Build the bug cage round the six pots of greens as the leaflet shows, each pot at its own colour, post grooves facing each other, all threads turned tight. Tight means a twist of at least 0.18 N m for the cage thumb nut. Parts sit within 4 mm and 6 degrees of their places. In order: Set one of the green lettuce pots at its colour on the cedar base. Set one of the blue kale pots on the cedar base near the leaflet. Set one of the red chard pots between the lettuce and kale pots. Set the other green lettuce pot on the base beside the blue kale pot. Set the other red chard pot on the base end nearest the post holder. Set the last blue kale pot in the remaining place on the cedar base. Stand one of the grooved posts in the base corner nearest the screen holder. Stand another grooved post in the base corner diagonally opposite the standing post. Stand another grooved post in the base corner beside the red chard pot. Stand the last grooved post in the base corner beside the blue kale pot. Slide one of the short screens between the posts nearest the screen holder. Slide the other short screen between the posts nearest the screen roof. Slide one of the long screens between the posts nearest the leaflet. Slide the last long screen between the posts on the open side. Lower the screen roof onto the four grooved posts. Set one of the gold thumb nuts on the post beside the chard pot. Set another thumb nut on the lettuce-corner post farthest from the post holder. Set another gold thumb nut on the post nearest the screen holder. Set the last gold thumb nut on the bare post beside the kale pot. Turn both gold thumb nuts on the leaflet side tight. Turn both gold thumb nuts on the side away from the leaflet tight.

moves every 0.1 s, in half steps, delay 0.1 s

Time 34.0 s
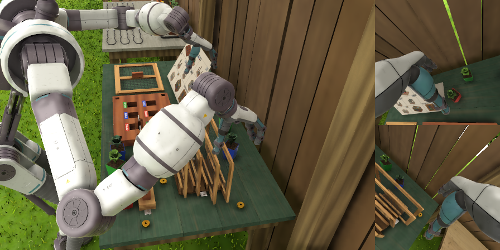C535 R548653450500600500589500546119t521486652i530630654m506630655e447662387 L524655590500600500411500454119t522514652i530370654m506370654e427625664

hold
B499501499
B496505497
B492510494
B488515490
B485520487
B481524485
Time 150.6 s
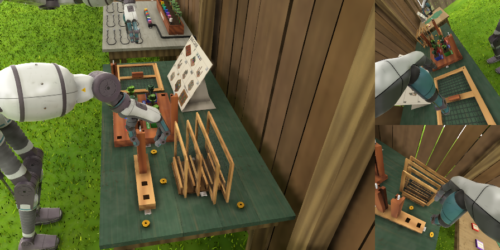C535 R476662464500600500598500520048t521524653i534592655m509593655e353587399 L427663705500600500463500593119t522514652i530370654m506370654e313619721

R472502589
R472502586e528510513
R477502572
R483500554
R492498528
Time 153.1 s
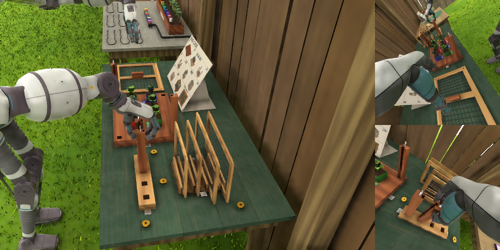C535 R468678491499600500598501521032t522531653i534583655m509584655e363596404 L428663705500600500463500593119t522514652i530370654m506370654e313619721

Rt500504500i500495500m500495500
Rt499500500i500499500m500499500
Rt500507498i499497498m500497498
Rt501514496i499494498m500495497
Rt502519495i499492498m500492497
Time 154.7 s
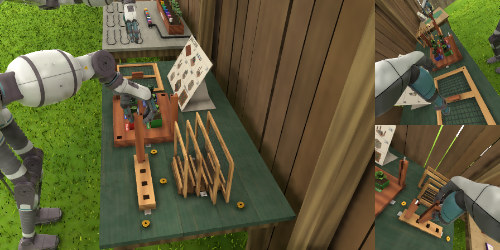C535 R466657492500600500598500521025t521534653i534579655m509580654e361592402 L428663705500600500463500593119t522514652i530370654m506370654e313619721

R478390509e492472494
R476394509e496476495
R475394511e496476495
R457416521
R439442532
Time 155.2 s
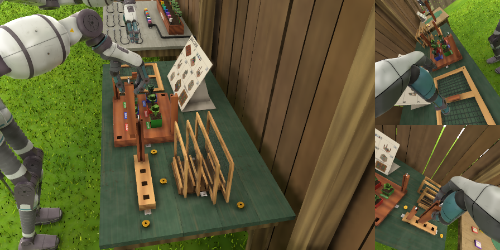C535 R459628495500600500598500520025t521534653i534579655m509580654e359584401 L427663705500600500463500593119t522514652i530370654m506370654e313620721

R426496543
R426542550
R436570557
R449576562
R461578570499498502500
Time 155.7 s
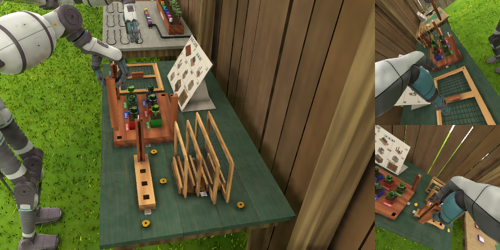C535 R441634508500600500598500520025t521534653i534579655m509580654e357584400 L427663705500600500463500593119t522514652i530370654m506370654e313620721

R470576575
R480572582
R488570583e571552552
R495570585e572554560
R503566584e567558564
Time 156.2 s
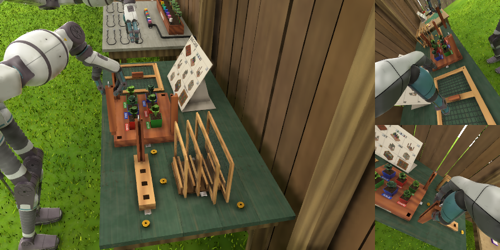C535 R434654529499600500598501521025t521534653i534579655m509580654e373597410 L427663705500600501463499593119t522514652i530370654m506370654e313619721

R504556572e555552560
R503544557e540540547
R502524531
hold
hold
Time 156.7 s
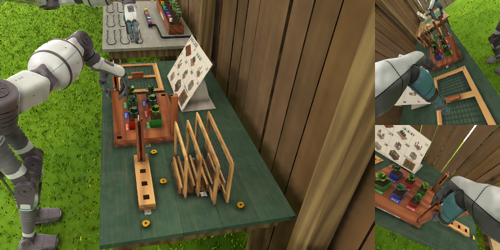C535 R435666545499600500598501521025t521534653i534579655m509580654e386608424 L428663705500600500463500593119t522514652i530370654m506370654e313619721

hold
R498512496503502500500
R498522496506504499500t503517496i499491497
R498524496504504498500
R500518497
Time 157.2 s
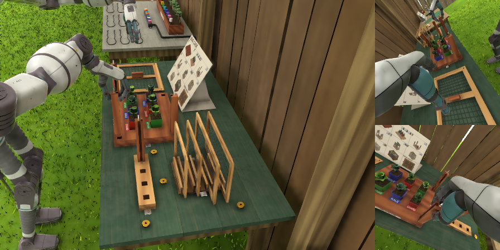C535 R435669544500600502598500519025t522534653i534579655m509580654e385609423 L428663705500600500463500593119t522514652i530370654m506370654e313619721

R498518499
R500520500
R502524501
R500524500
R500516500
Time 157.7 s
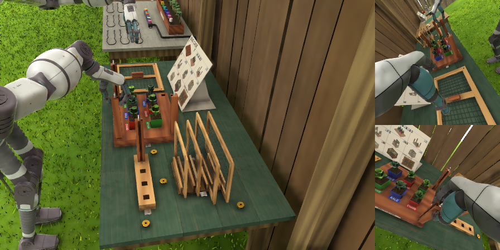C535 R435675544501600502598499519025t522534653i534579655m509580654e383612423 L427663705500600500463500593119t522514652i530370654m506370654e313619721

R500504500
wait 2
Rt501513497i499493498m500494498
Rt500504499i500498499m500498499
Rt500499500i500501500m500501500
hold
Ri500501500m500501500
Rt500499500i500501500m500501500
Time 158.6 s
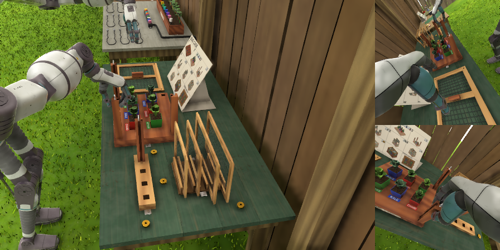C535 R435676544501600503598499519029t522532653i534581655m509582654e383613423 L428663705500600500463500593119t522514652i530370654m506370654e313619721

Rt500497500i500503500m500503500
Rt500493500i500507500m500507500
Ri500508500m500508500
hold
Rt500499500
hold
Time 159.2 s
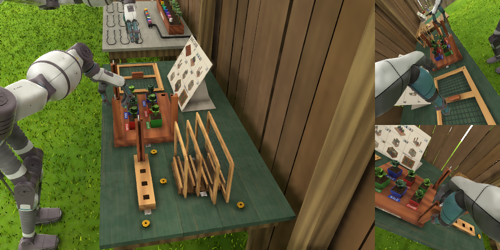C535 R435676544501600503598499519044t522526653i534590655m509590655e383613423 L428663705500600500463500593119t522514652i530370654m506370654e313619721

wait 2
R500474500
R502446497500496500500e503470492
R511430488500484500500e492452477
R518434479500470500500t500499500i500501500m500501500e477446463
R525456466500458500500t500498500i500502500m500502500e463448453
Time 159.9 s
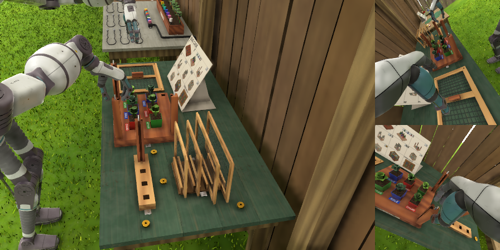C535 R436666543501600502597498524045t522526653i534590655m509590655e383607421 L428663705500600500463500593119t522514652i530370654m506370654e313619721

R534482458500448500500
R538494456503444500500
R538496456503444500500
R538498456503446500500
R536500457501446498500
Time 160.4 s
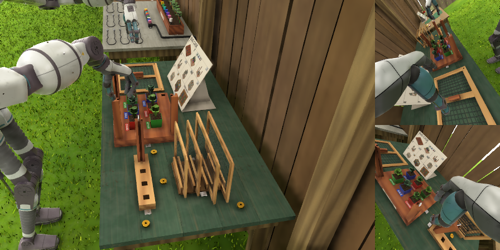C535 R444660532500600502576499566048t522524653i534592655m509592655e373596410 L428663705500600500463500593119t522514652i530370654m506370654e313619721

R536498457501448498500
R535496459500448500500
R536498457500446500500
R536500457500444500500
R536502457500444500500e531508522
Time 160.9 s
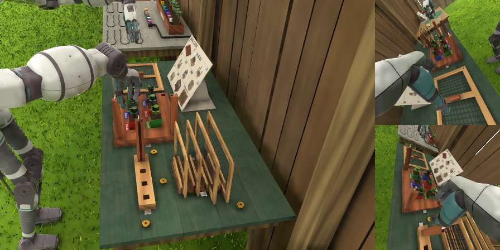C535 R453659520500600501534499594048t522524653i534592655m509592655e373594410 L427663705500600500463500593119t522514652i530370654m506370654e313619721

R536506457498444499500e539508528
R534512460497448500500
R532518464497452500500
R519514477497468500500
R507506490
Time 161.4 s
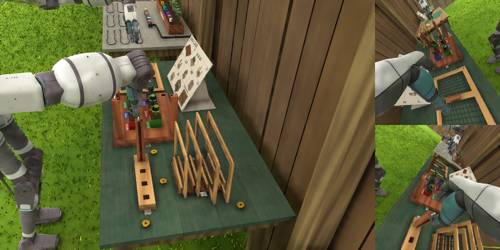C535 R463662509500600501485499599048t522524653i534592655m509592655e381597417 L428663705500600500463500593119t522514652i530370654m506370654e313619721

hold
hold
R498526503
R499550504498500499500
R499558504
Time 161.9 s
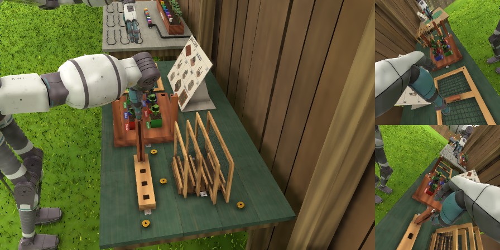C535 R463664508500600500480500598048t522524653i534592655m509592655e383599418 L427663705500600500463500593119t522514652i530370654m506370654e313619721

R502550501
R500544500e504508505
R498536499
R500520500
hold
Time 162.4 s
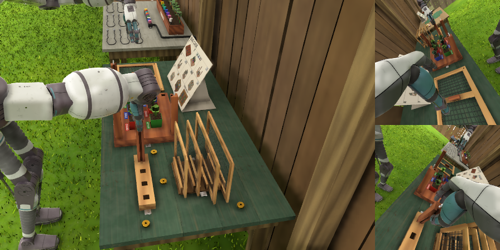C535 R463677509500600500480500598048t522524653i534592655m509592655e384603420 L428663705500600500463500593119t522514652i530370654m506370654e313619721

hold
Rt500502500i500498500m500498500
Rt500506500i500495500m500495500
Ri500495500m500495500
Rt500505500i500494500m500495500
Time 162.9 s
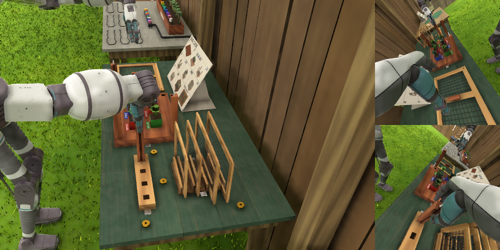C535 R463678509500600500480500598042t522527653i534589655m509589655e384603420 L427663705500600500463500593119t522514652i530370654m506370654e313619721

Rt500504500i500494500m500495500
Rt500504500i500494500m500495500
Rt500504500i500494500m500495500
Rt500504500i500494500m500495500
Rt500501500i499499500m500495500
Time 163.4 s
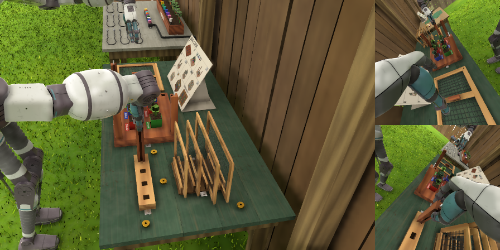C535 R463678509500600500480500598028t522533653i534580655m509582655e384603420 L428663705500600500463500593119t522514652i530370654m506370654e313619721

Ri499498500m500499500
Rt500508498i499496499m500498499
Rt501515496i499492497m500495497
Rt501519495i499490497m500493497
hold
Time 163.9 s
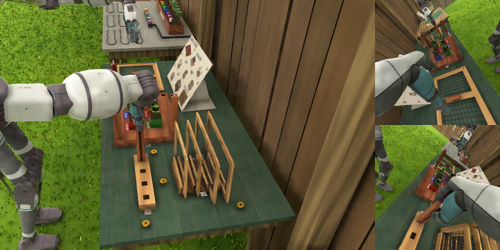C535 R463678509500600500480500598025t521534653i534579655m509579654e384603420 L428663705500600500463500593119t522514652i530370654m506370654e313619721

Rm499492497
hold
hold
R500478500
R499454502
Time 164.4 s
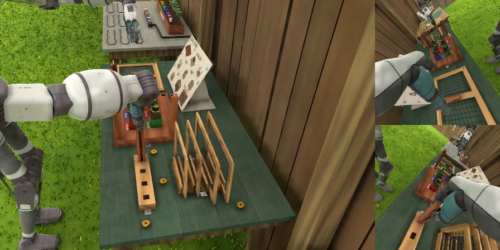C535 R463678509500600500480500598024t521535653i534578655m509579654e384603420 L428663705500600500463500593119t522514652i530370654m506370654e313619721

R501438513500504500500
R502438528499510502500
R506436556499520502500
R511438580500528500500e523480517
R511440593500530500500e529480524
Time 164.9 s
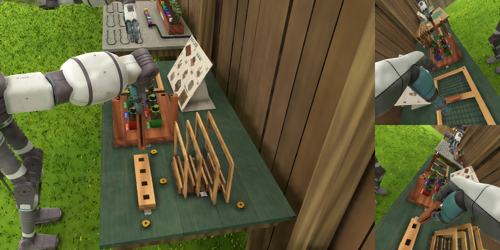C535 R464661518500600499491501600024t521535653i534578655m509579654e385599420 L427663705500600500463500593119t522514652i530370654m506370654e313619721

R511442597500532500500e534484528
R509448596500532500500e536486532
R509448596500532500500e538486536
R511440597501532498500e539480541
R511448597502532501500e543482546
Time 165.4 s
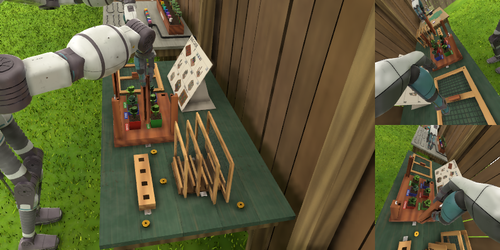C535 R467646544499600498521502598024t521535653i534578655m509579654e395594428 L428662705500600500463500593119t522514652i530370654m506370654e313619721

R510456602500534500500e547482554
R510466604500536500500e549484561
R512478608501536498500e549488568
R514494609501536498500e549494578
R513500611498536499500
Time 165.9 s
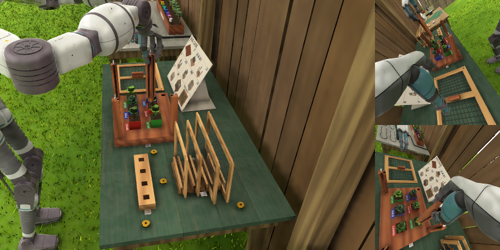C535 R471636572499600499551501586024t521535653i534578655m509579654e408590444 L428663705500600500463500593119t522514652i530370654m506370654e313619721

R513502611498538499500
R513504611500538497500
R513504611500538497500
R513506611500538500500e538498614
R513512611500536500500e531496620
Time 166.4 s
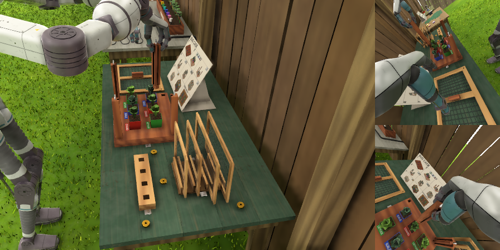C535 R474636602499600500578501562024t521535653i534578655m509579654e420590471 L428663705500600501463499593119t522514652i530370654m506370654e313619721

R511520610498536499500e525502625
R511526607498536499500e518510627
R511550597498534499500e508522618
R510572582498528496500t503518495e500532604
R509588566500522497500e493542587
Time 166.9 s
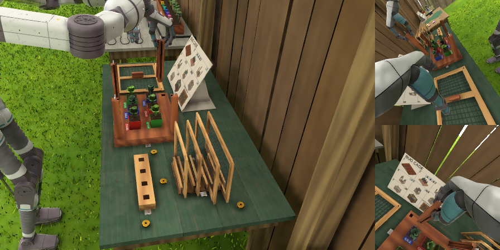C535 R477644630498600500594502534024t521535653i534578655m509579654e426591504 L427663705500600500463500593119t522514652i530370654m506370654e313619721

R505598551498518499500e490550572
R504590538498514499500e487546558
R504570528500512497500e488536543
R502538514e493518522
hold
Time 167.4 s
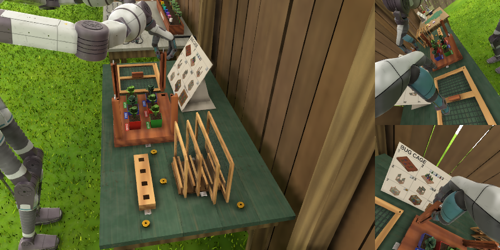C535 R479665642499600500598501520024t522535653i534579655m509579654e424602523 L428663705500600500463500593119t522514652i530370654m506370654e313619721

R500502497500500500500
R501500498
hold
hold
hold
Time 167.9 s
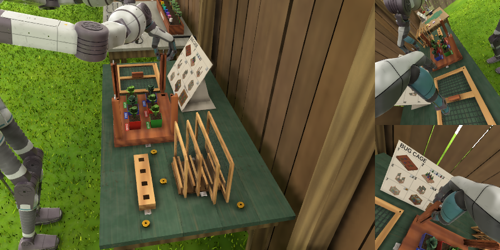C535 R479666642499600500598501520024t522535653i534579655m509579654e424602524 L428663705500600500463500593119t522514652i530370654m506370654e313619721

R499510502500500497500
R499522502501498496500
R497526500501498496500
R500522500
R500520500
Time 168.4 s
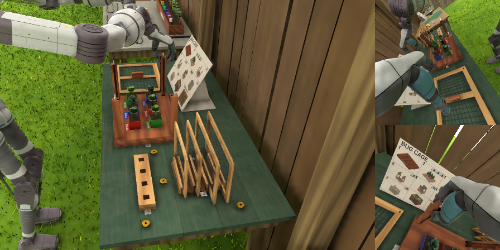C535 R478670643502600500598498521024t522535653i534579655m509579654e423605524 L427663705500600500463500593119t522514652i530370654m506370654e313619721

R500522500
R500522500
R500522500
R500514500
R500506500
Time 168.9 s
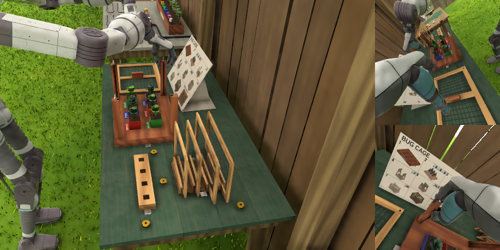C535 R478676643502600500598498521024t522535653i534579655m509579654e422608524 L428663705500600500463500593119t522514652i530370654m506370654e313619721

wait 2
Rt501509498i499495499m500496499
R500502500t500501500i500499500m500499500
Rt500499500i500501500m500501500
hold
Rt500500499i500501500m500501500
Rt500499500i500501500m500502500
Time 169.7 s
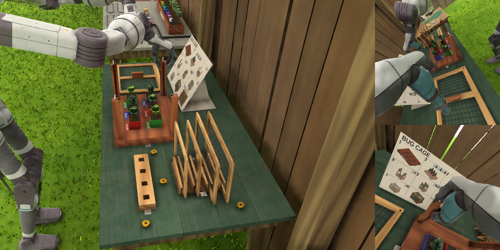C535 R478676643502600500598498521027t522533653i534580655m509580654e422609524 L427663705500600500463500593119t522514652i530370654m506370654e313619721

Rt500496500i500506500m500506500
Rt500491500i500510499m500509500
Rt500493500
Rt500496500i500505500
Rt500501500
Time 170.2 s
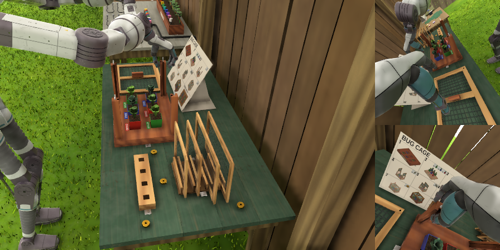C535 R478676643502600500598498521043t521525653i534589654m509589654e422609524 L428663705500600500463500593119t522514652i530370654m506370654e313619721

Rt500501500
hold
Ri500499500
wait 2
R500470500e504480498
R501438498t500501500i500498500m500499500e510464493
R504412488t500505500i500494500m500495500e513452482
R504414471t500508500i500491500m500492500e514456468
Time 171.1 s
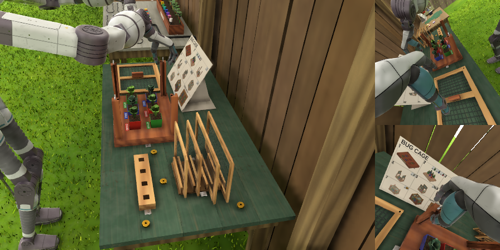C535 R479669643502600500598497521044t521526653i534590655m509590654e423604523 L428663705500600500463500593119t522514652i530370654m506370654e313619721

R515434439t500510500i500490500m500490500e511466438
R524468406500500500500t500510500i500494500m500494500e507482413
R529492390t500503500i500495500m500495500e502494400
R529496390t500502500m500496500e497498399
R528496391500500500500t500499500i500499500m500499500e492496402
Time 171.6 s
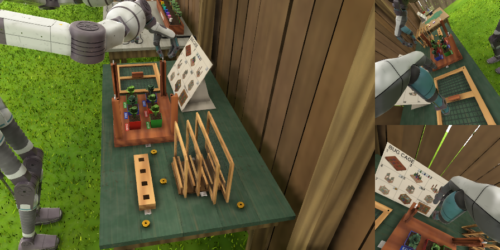C535 R483656624503600500598497521021t522538653i534578655m509579654e425597505 L427663705500600500463500593119t522514652i530370654m506370654e313619721

R525500395t500505499i499497499m500498499e488496405
R525500395500500500500t500501500i500499500m500499500e486496408
R526500393i500499500m501500500e482496410
R529498392501500498500t500505499i500497499m500497499e478494412
R529496392t500500501i500501500m500499500e474492414
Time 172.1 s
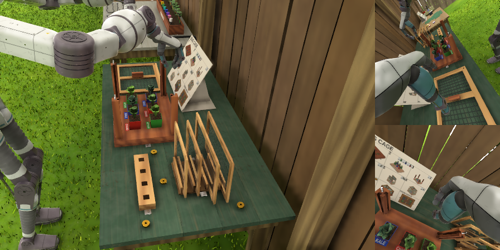C535 R490655595503600501598497521016t522539653i534575655m509576654e422597479 L427663705500600500463500593119t522514652i530370654m506370654e312620721

R526500393t500501500i500499500e472494420
R525500395t500499501i500502501m500501501e471494422
R526500393i500501500e468494425
R528502391500500497500e466494428
R526506393e464494431
